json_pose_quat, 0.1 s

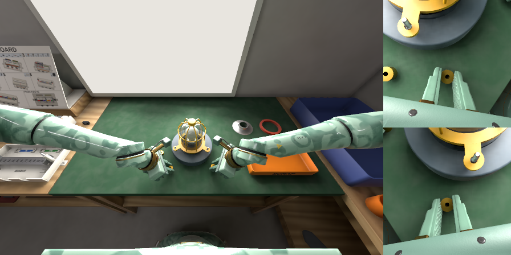R 392 -94 18, 19 40 -90, 91 -41 1, 19. L 384 91 16, 19 -39 -90, -91 -42 -1, 19. Base. Head 0 49. Camera 161 0 526, 66 0 -75, 0 -100 0
{"right": {"position": [0.392, -0.094, 0.018], "rotation": [0.118, -0.819, -0.528, -0.193], "gripper": 0.019}, "left": {"position": [0.384, 0.091, 0.016], "rotation": [0.118, 0.821, -0.524, 0.191], "gripper": 0.019}, "base": [0.000, 0.000, 0.000], "head": [-0.001, 0.851]}

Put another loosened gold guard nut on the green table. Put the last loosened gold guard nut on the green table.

{"right": {"position": [0.392, -0.094, 0.015], "rotation": [0.116, -0.819, -0.529, -0.190], "gripper": 0.033}, "left": {"position": [0.385, 0.091, 0.015], "rotation": [0.118, 0.821, -0.525, 0.190], "gripper": 0.033}}
